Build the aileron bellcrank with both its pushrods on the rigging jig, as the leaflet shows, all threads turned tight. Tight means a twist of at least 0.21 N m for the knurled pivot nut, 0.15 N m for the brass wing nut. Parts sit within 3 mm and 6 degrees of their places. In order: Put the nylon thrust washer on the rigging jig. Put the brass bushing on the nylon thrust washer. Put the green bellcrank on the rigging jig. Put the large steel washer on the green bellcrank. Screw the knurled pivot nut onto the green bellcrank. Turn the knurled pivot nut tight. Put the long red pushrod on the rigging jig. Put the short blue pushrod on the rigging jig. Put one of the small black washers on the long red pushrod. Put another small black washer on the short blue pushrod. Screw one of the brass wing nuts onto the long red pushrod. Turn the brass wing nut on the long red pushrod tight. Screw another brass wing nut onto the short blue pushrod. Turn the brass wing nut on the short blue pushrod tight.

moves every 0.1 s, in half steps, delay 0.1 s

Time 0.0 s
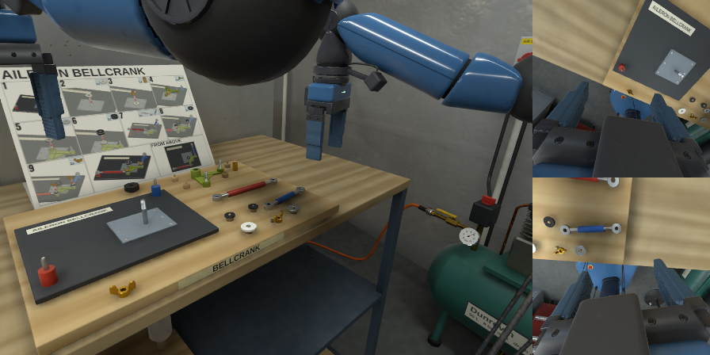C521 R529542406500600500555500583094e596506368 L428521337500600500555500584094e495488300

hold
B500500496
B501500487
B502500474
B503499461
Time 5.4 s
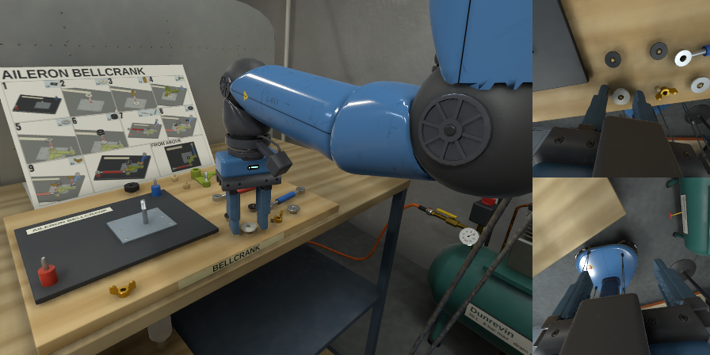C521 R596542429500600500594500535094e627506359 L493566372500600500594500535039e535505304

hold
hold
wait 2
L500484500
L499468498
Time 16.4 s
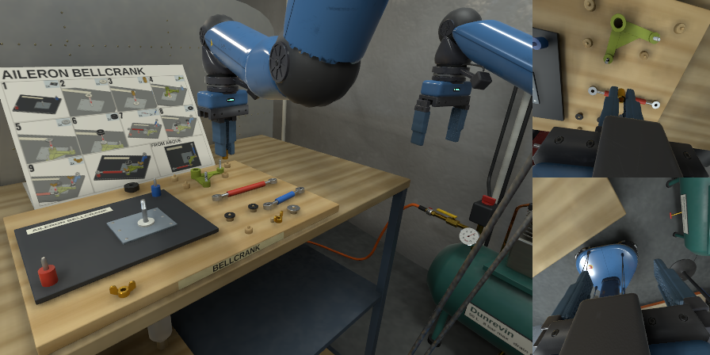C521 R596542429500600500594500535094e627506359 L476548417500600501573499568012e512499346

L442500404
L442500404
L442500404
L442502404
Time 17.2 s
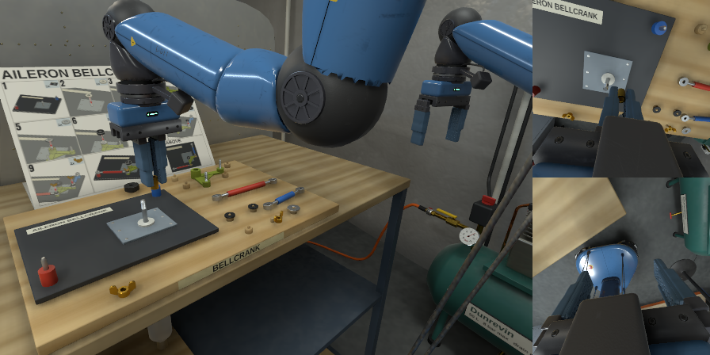C521 R596542429500600500594500535094e627506359 L452548375501600501573499568012e513504326

L494500492
hold
hold
hold
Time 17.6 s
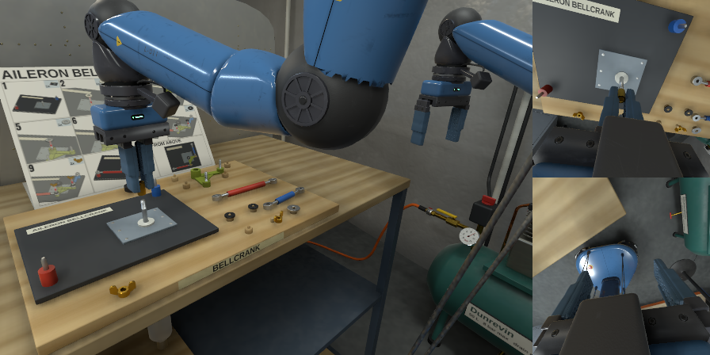C521 R596542429500600500594500535094e627506359 L449548372500600500573500568012e513504325

hold
L500504500
L500508500
L502510499
L502510499
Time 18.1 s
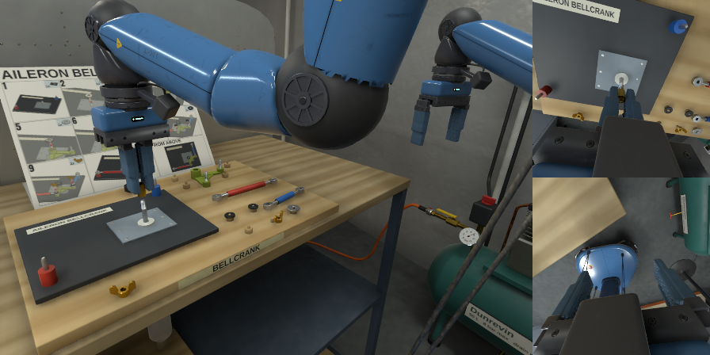C521 R596542429500600500594500535094e627506359 L449549372500600500573500568012e513504325

L500508500
L500508500
hold
hold
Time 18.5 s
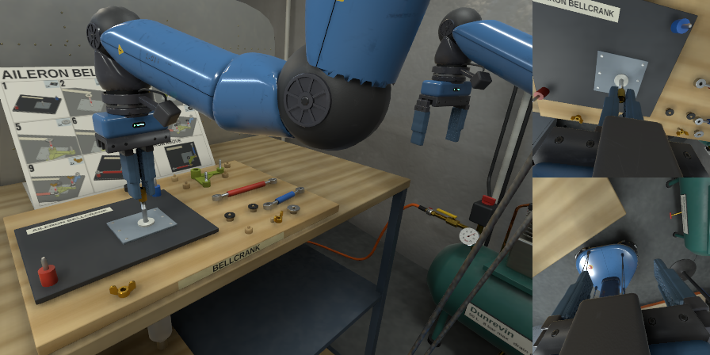C521 R596542429500600500594500535094e627506359 L449551372500600500573500568012e513504325

hold
L500518500
L500536500
L500540500
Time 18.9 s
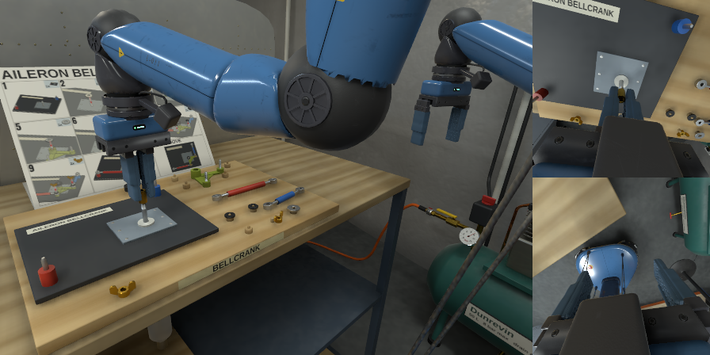C521 R596542429500600500594500535094e627506359 L449553372500600500573500568012e514504325

L500536500
L500522500
L500508500500498500510
hold
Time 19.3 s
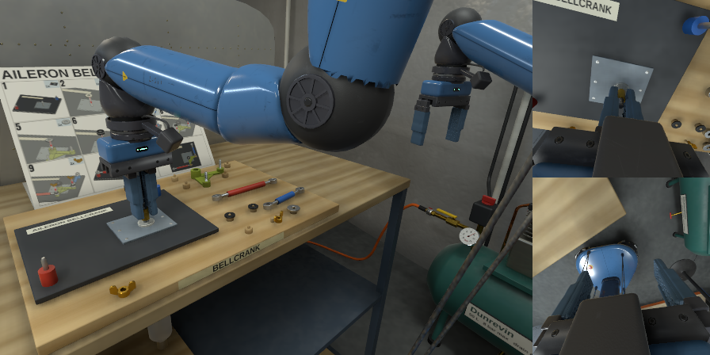C521 R596542429500600500594500535094e627506359 L449560372500600500573500568012e514504325

hold
hold
hold
hold
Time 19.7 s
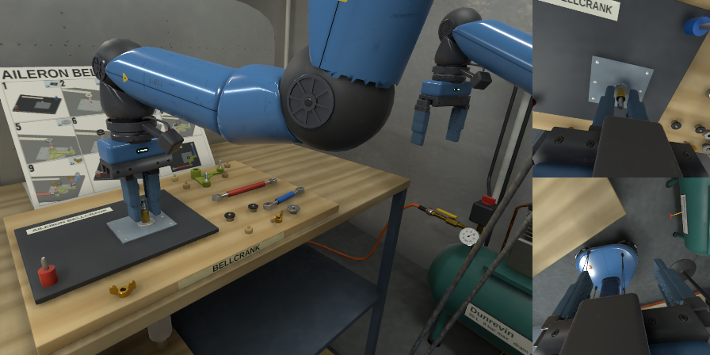C521 R596542429500600500594500535094e627506359 L449560372500600500573500569022e514504325

L500488500
L500474500
L500458500
L501446506500500500514
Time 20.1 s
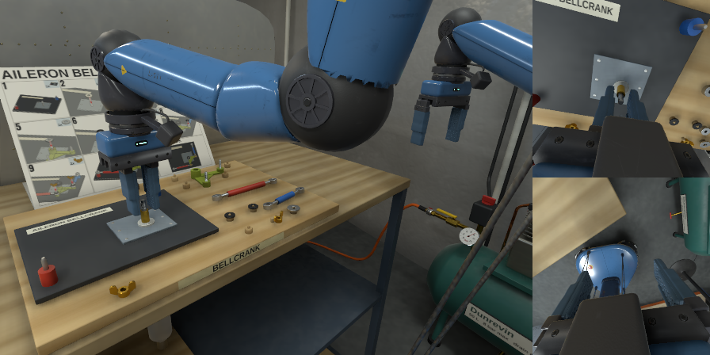C521 R596542429500600500594500535094e627506359 L449556372500600500573500569022e514504325

L506454538
L510472573500502500500
L514494594
L513508601
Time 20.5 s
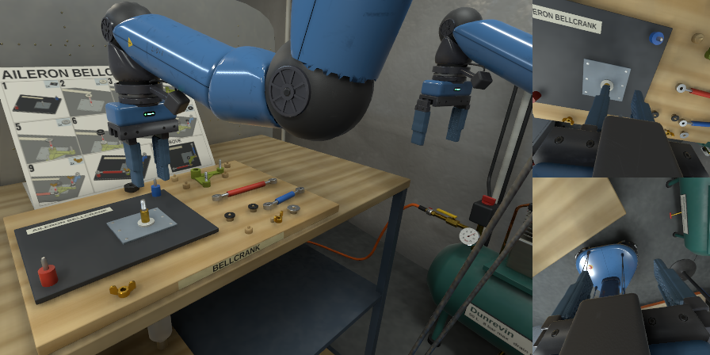C521 R596542429500600500594500535094e627506359 L451548383500600500573500568036e511503329

L514512603
L515512600
L517512599
L515512600
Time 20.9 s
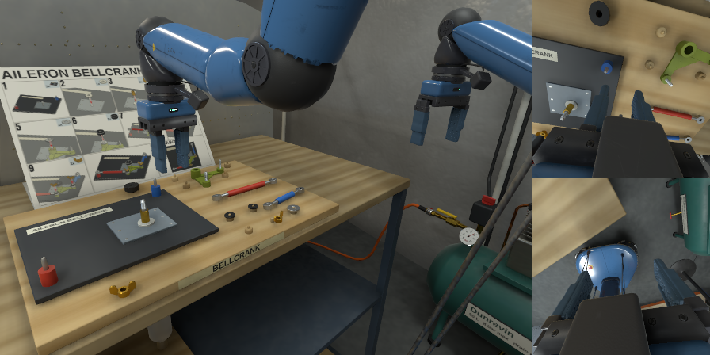C521 R596542429500600500594500535094e627506359 L454551405500600500573500568036e505498342

L513512601501502502500
L514510598
L511508580
L508506556
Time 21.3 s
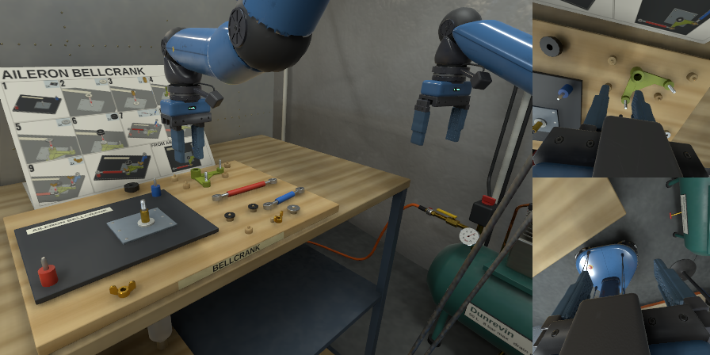C521 R596542429500600500594500535094e627506358 L457554427500600499574501567036e500489358

L505504527502500499500
L501500506
hold
hold
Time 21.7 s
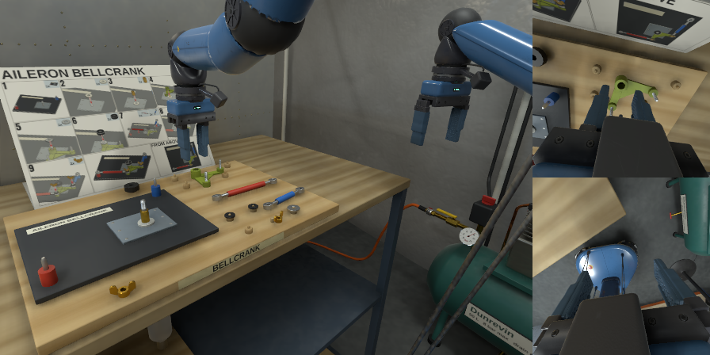C521 R596542429500600500594500535094e627506359 L458555433500600500574500568036e499484365

hold
hold
L498500501
L498502501
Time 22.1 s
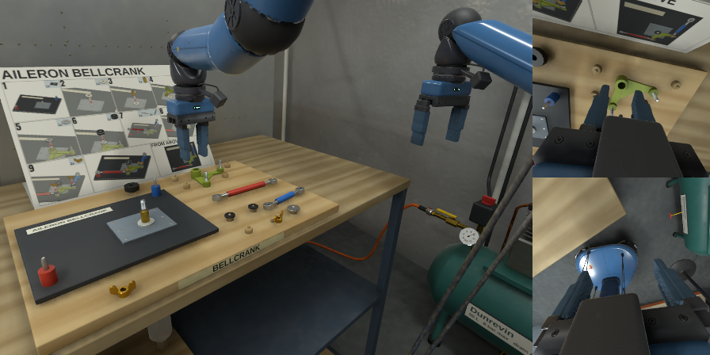C521 R596542429500600500594500535094e627506358 L458555433500600500574500568036e499485365

hold
hold
L500498500
hold
L500510500
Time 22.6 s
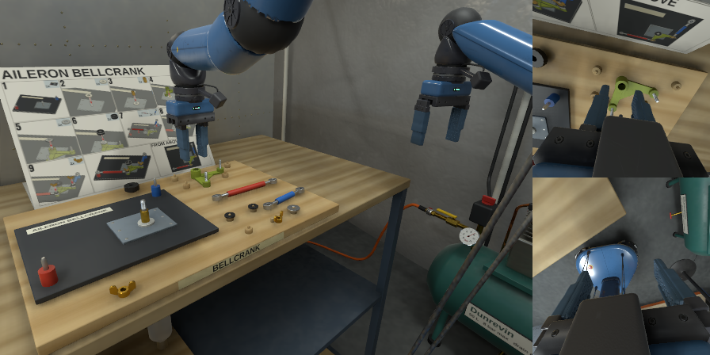C521 R596542429500600500594500535094e627506359 L458555433500600500574500568036e498484365

L503530501
L503542501
L502540499
L500530500
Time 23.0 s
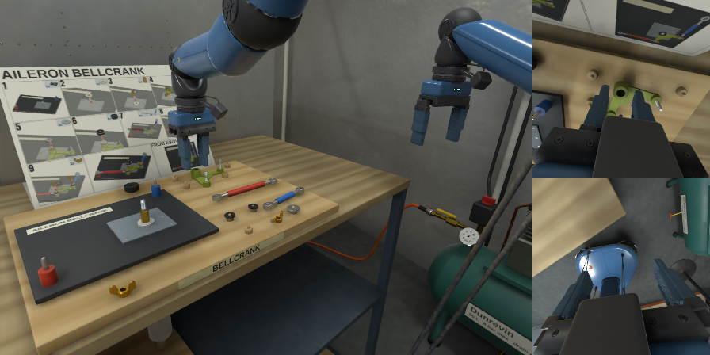C521 R596542429500600500594500535094e627506359 L458562433500600500574500568036e498483366

L500516500
L500504500
hold
hold
L500500500500500500464
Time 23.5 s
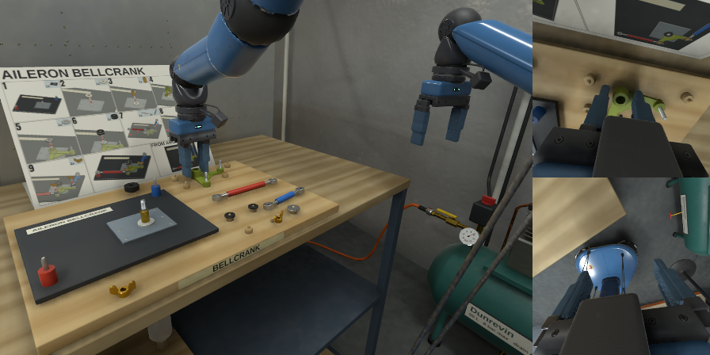C521 R596542429500600500594500535094e627506359 L458565433500600500574500568036e497482367

hold
hold
hold
hold
hold
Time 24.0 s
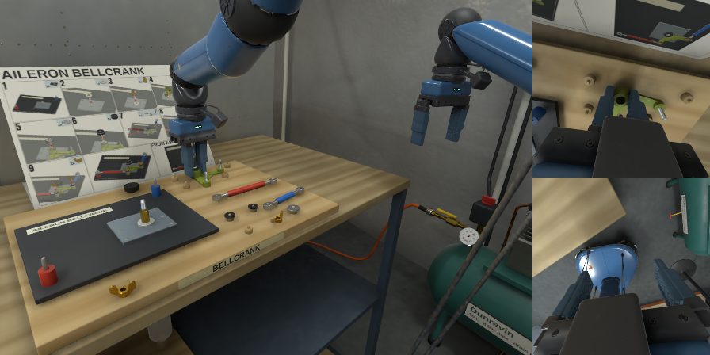C521 R596542429500600500594500535094e627506359 L458565433500600500574500568023e497481368

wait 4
L501498497
hold
hold
hold
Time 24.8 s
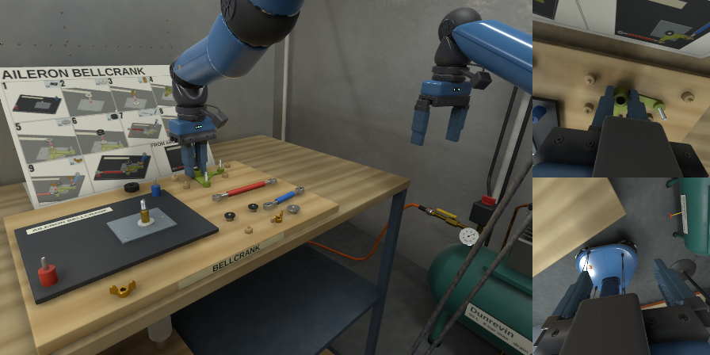C521 R596542429500600500594500535094e627506359 L458565433500600500574500568023e497482367

L500482500
L500466500
L501454493500504500500
L499444480500508500500
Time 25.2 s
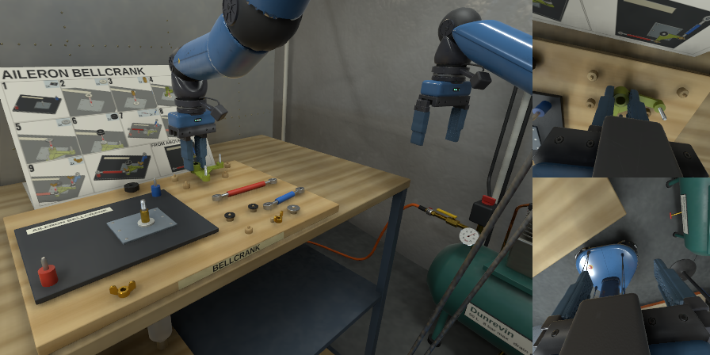C521 R596542429500600500594500535094e627506359 L458560433500600500574500567023e498483366

L492444453500518500500
L489454425499530498500
L487472408499536498500
L485486400498540501500
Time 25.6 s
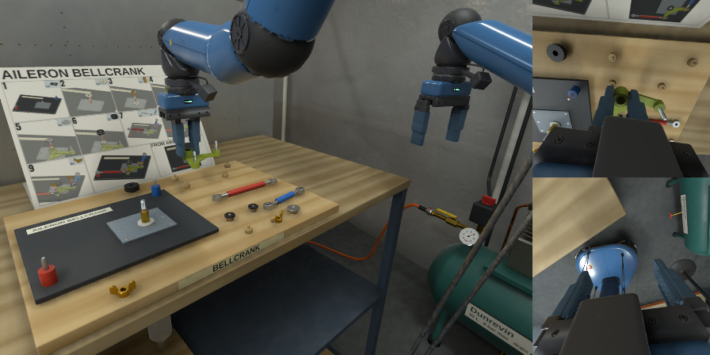C521 R596542429500600500594500535094e627506359 L456549421500600501585500553023e501491356

L486496397498542501500
L487500399497542499500
L485502400499540498500
L485502400500540500500
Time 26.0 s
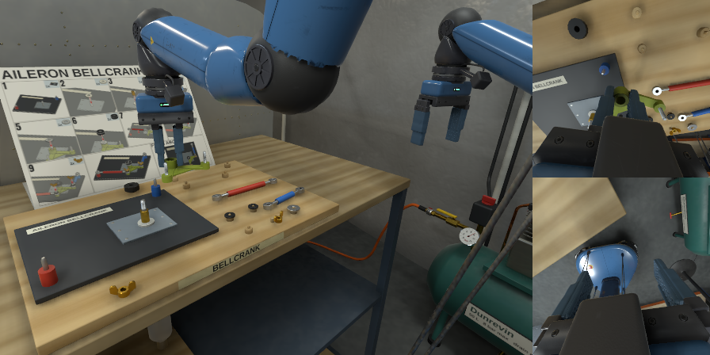C521 R596542429500600500594500535094e627506359 L453548398500600500597500524023e506499341

L485500400498540501500
L485500404498538501500
L490500422500532500500
L493500447500522500500
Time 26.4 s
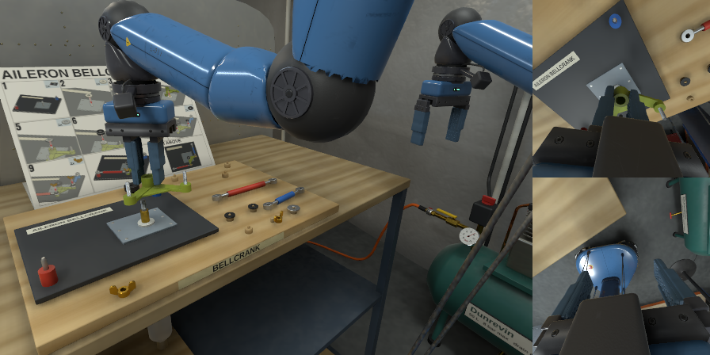C521 R596542429500600500594500535094e627506359 L450548377500600501600500495023e511503328

L495500473498510501500
hold
hold
hold
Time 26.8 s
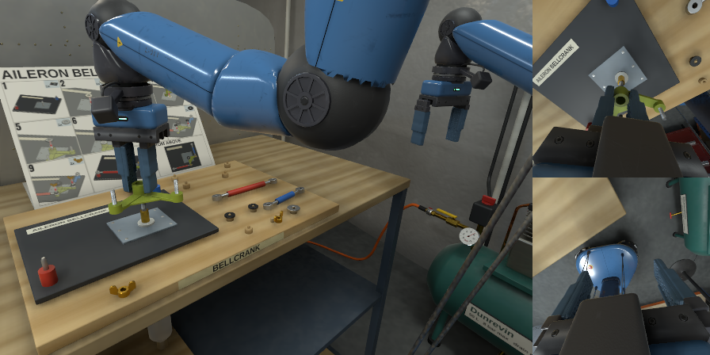C521 R596542429500600500594500535094e627506359 L449548371500600500599500488023e513504325

L500514500504500500500
L501526502512500501500
L502526499514500502500
L501520497513500503500
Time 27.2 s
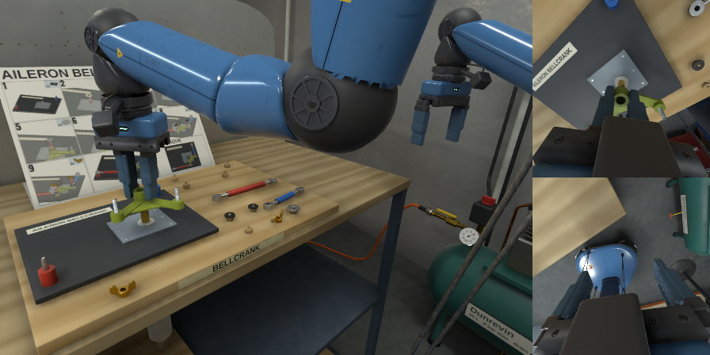C521 R596542429500600500594500535094e627506359 L449552372500600506599501488023e514504324

L499514498
L500510500502498499500
L501506502501486497500
L500504500501474497500
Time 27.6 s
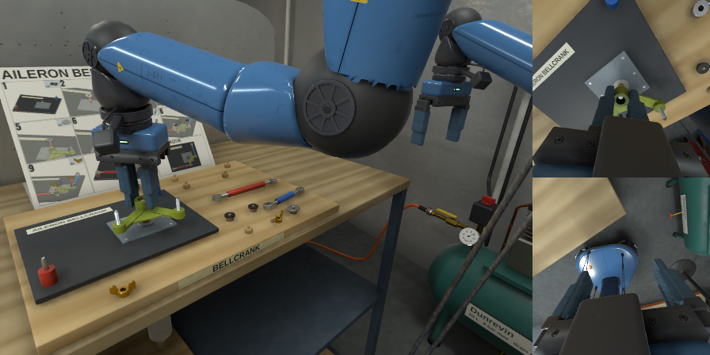C521 R596542429500600500594500535094e627506359 L449555372499599510600502490023e517505322

L500502500499468498500
L501500502499466498500
L499502503501466497500
L499502503500468496500
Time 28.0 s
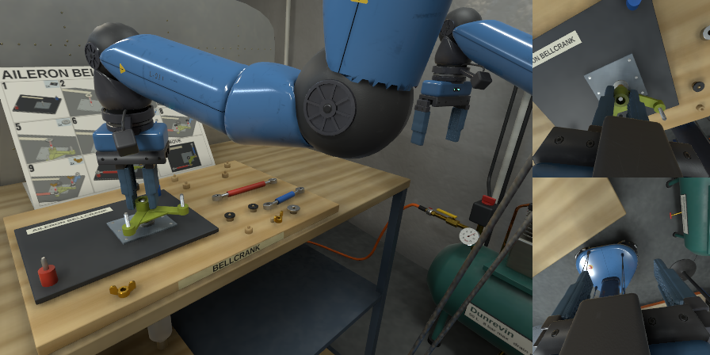C521 R596542429500600500594500535094e627506359 L449556372498599510599500515023e517505322

L498500501494468496500
L500500500489468496500
L500500500492480497500
hold
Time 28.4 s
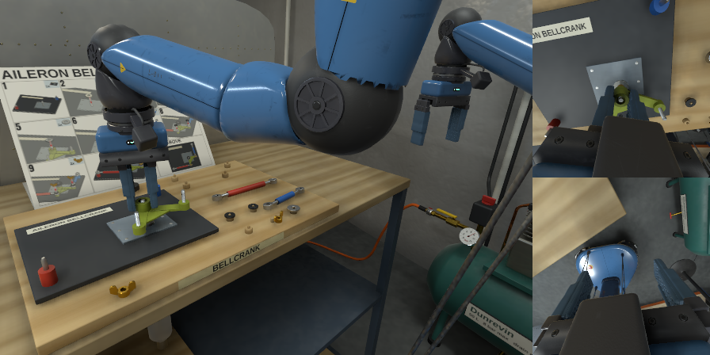C521 R596542429500600500594500535094e627506359 L449556372499600504592499538023e515505323

hold
hold
L500504500497488499500
L500510500493474499500
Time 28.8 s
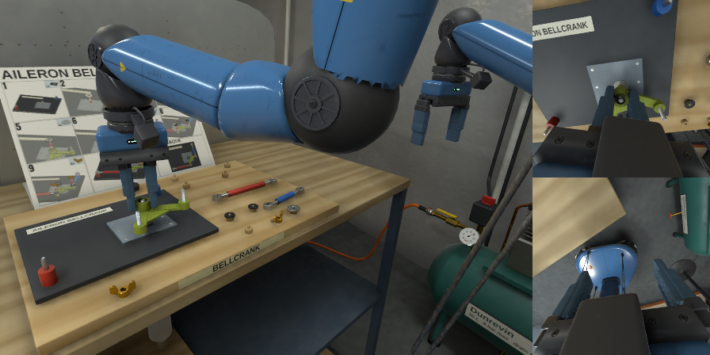C521 R596542429500600500594500535094e627506359 L449556372499600504592499540023e515504324

L500512500493468499500
L500512500497468499500
L500510500500470500500
L499510498502470499500
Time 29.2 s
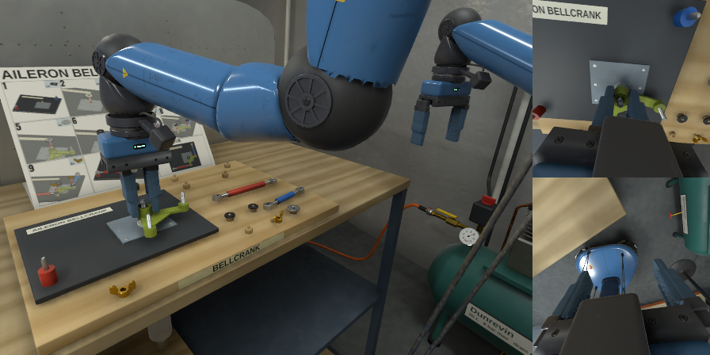C521 R596542429500600500594500535094e627506359 L449559372500600500580500561023e514504325

L501510497502468499500
L500508500500470500500
L500504500500482500500
hold
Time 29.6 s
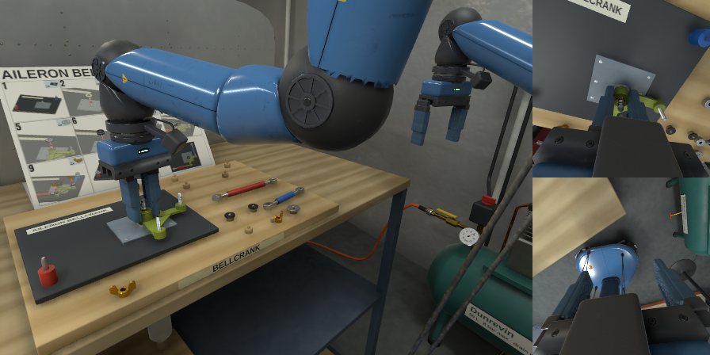C521 R596542429500600500594500535094e627506359 L449561372500600500564500577023e514504325

hold
L502502499500500500510
hold
hold
hold
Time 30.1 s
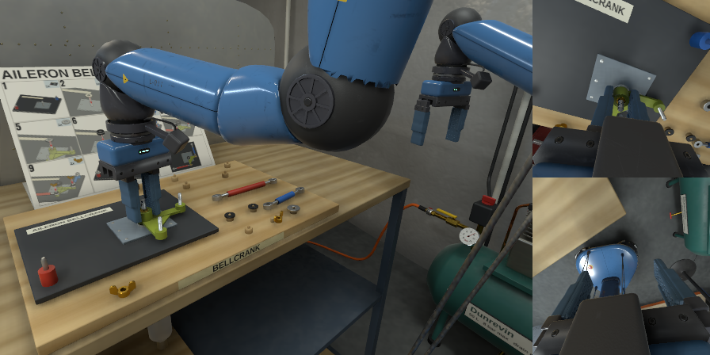C521 R596542429500600500594500535094e627506359 L449561372500600500563500578032e514504325

L500498500500502500500
L500488500
L500474500
L500454500
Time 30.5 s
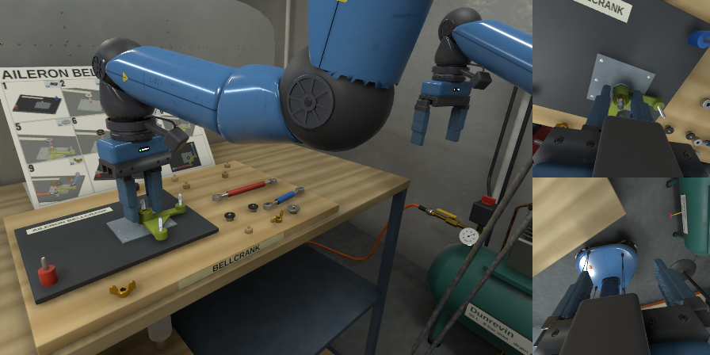C521 R596542429500600500594500535094e627506359 L449559372500600500564500577033e514504325

L508440503500502500504
L542452512500514500500
L578476521499528498500
L599498526499534498500
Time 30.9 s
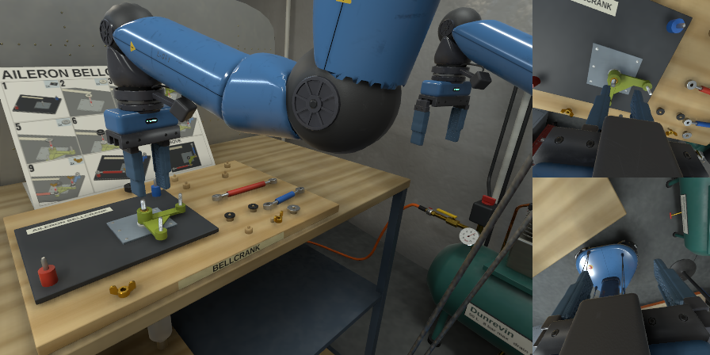C521 R596542429500600500594500535094e627506359 L455549374500600500569500572033e516504324

L606512527500536500500
L608518528500538500500
L607520529500538500500
L607520529500538500500
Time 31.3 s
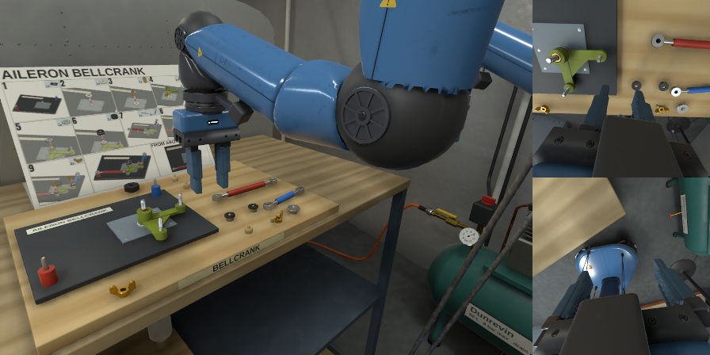C521 R596542429500600500594500535094e627506359 L479551380499600500587501550037e525506318

L607520529501536497500
L607520529501536497500
L602520529502536499500
L586516524500530500500
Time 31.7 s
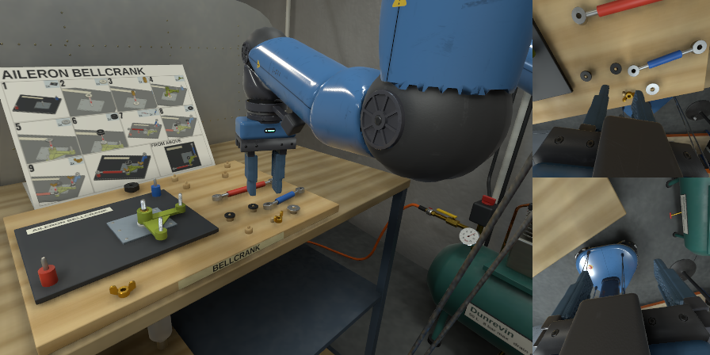C521 R596542429500600500594500535094e627506359 L502556387499600500597501524037e529506312

L563512517499522498500
L532506511501512497500
hold
hold
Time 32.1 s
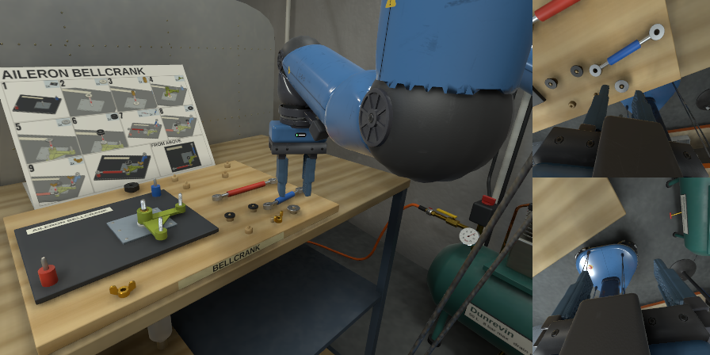C521 R596542429500600500594500535094e627506359 L513558390500600500599500510037e529506312

hold
L502516499
L502530499
L502532499
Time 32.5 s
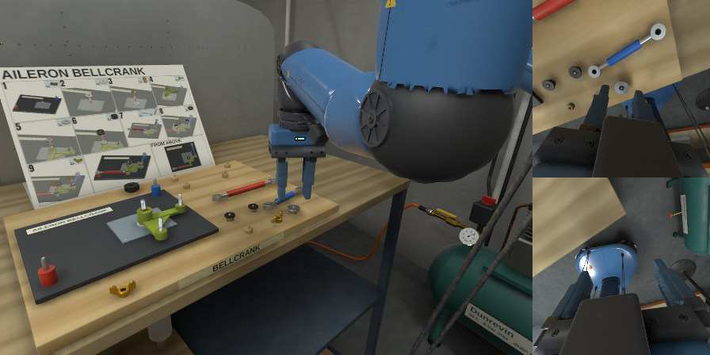C521 R596542429500600500594500535094e627506358 L513560390500600500599500510037e529506311

L500528500
L499520498
L500510500
hold
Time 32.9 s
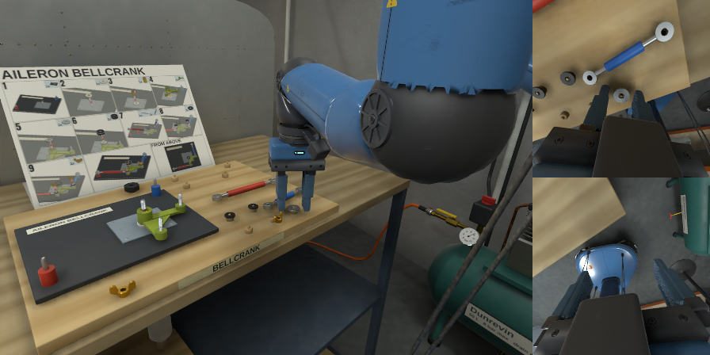C521 R596542429500600500594500535094e627506359 L513566390500600500599500510037e529506311

hold
L500498500500500500463
hold
hold
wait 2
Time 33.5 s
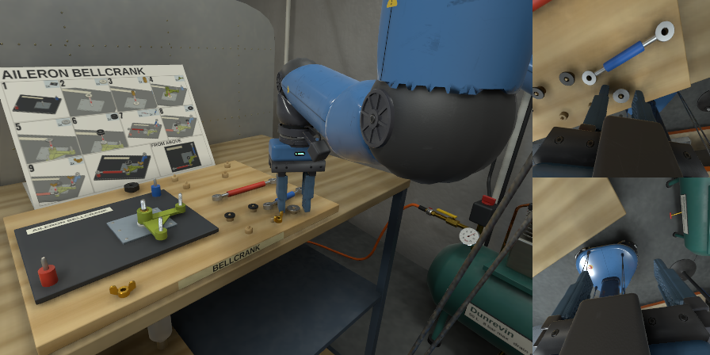C521 R596542429500600500594500535094e627506359 L513566390500600500599500510036e529506311

hold
hold
hold
L500484500
L497468499
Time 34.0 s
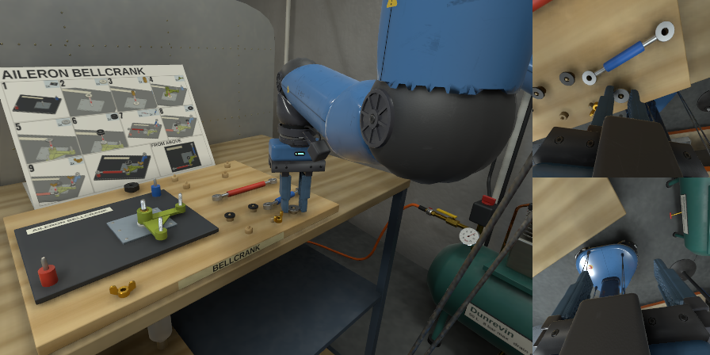C521 R596542429500600500594500535094e627506359 L513566390500600500599500510024e529506311

L491454496
L478444493500498500500
L448448486500494500500
L419460478500490500500
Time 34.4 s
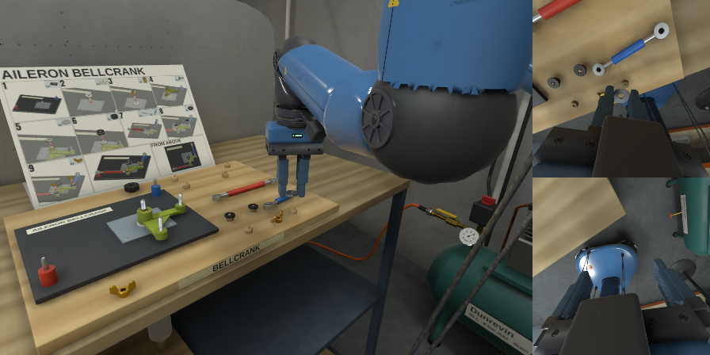C521 R596542429500600500594500535094e627506359 L511556389500600500599500511024e529506311

L404478475498490501500
L399492473498490501500
L398498471498488501500
L398500471499488503500
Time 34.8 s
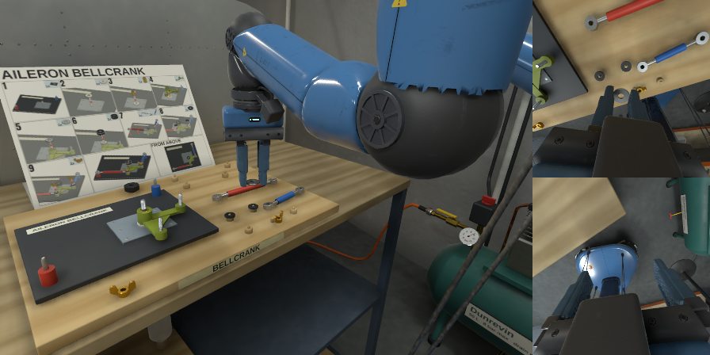C521 R596542429500600500594500535094e627506359 L491550383501600500598499518024e529506314

L396500472499490503500
L396500472498490501500
L398500471500488500500
L401502472501490502500
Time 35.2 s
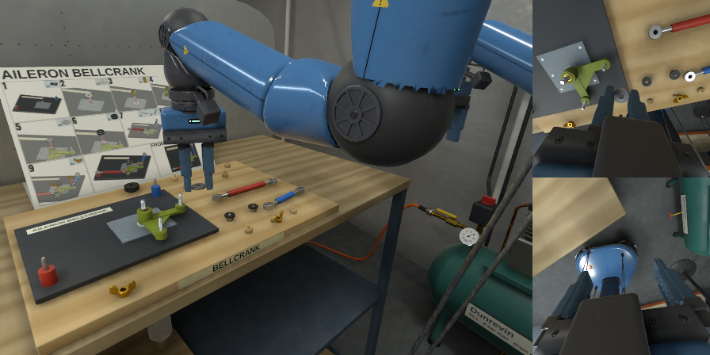C521 R596542429500600500594500535094e627506359 L468550377501600500596499527024e523506320

L418502476499492503500
L441500485498494501500
L469500491
hold
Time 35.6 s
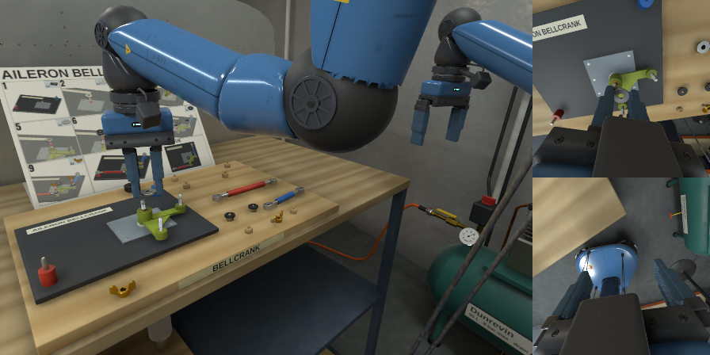C521 R596542429500600500594500535094e627506359 L450550372501600500594499533024e514504325

hold
hold
L500506500
L500512500500498500500
